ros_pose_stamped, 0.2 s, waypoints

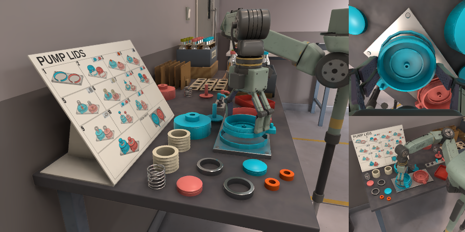R 549 173 61, 0 0 -100, 56 -83 0, 103. Base. Camera 712 797 315, 4 -94 -35, -100 -3 -2
pose: {position: {x: 0.5490, y: 0.1734, z: 0.0615}, orientation: {x: 0.956, y: 0.292, z: -0.003, w: 0.001}}
gripper: {position: 0.1028}
base: {forward: 0.0000, left: 0.0000, turn_left: 0.000}

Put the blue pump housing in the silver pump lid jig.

pose: {position: {x: 0.5489, y: 0.1724, z: 0.0475}, orientation: {x: 0.956, y: 0.294, z: -0.003, w: 0.000}}
gripper: {position: 0.0993}
base: {forward: 0.0002, left: -0.0005, turn_left: 0.000}
